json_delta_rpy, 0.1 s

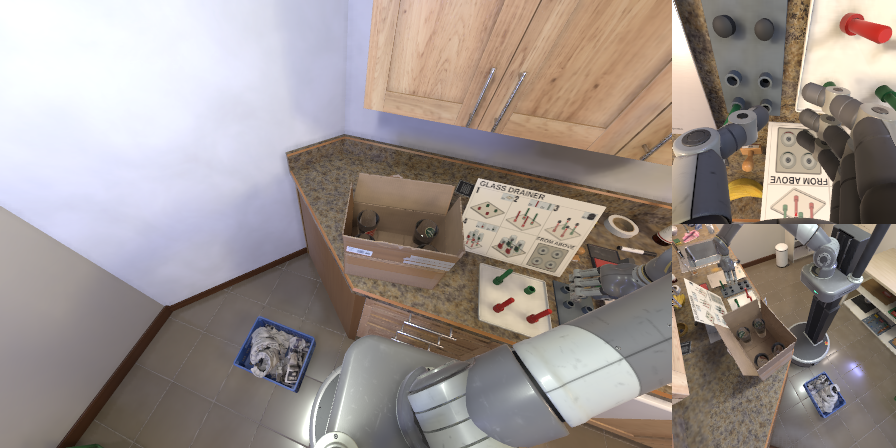R 534 -508 1066, 17 -1 -99, 4 100 0, 33, tips 0 -29 175, 30 27 178, 0 28 178, -30 27 178. Base. Camera 10 178 1848, 57 17 -80, 29 -96 0

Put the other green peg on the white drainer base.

{"arm": {"position": {"x": 12.2, "y": -16.7, "z": 0.2}, "rotation": {"roll": 0.0, "pitch": -0.8, "yaw": 0.0}}}
